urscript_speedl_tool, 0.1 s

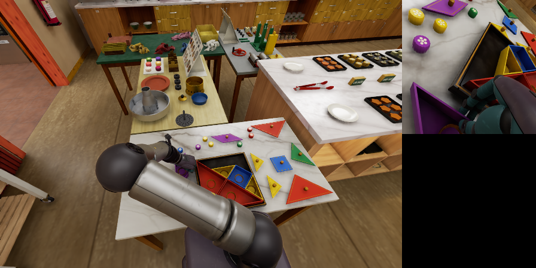R -71 789 432, -8 100 -1, 98 9 19, 2, tips 15 39 125, 24 56 126, 7 56 126, -10 40 66, -21 39 60. Base. Camera 825, 0 76 65, 100 0 0

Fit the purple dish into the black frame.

speedl(in_tool([0.000, 0.000, 0.000, 0.00, 0.00, 0.00]), a=5)
rq_move(255)
set_thumb([0.000, 0.000, 0.000])
set_index([-0.009, 0.014, -0.003])
set_middle([0.000, 0.023, -0.004])
set_ring([0.000, 0.000, 0.000])
set_little([0.000, 0.000, 0.000])
set_base([0.000, 0.000, 0.00])
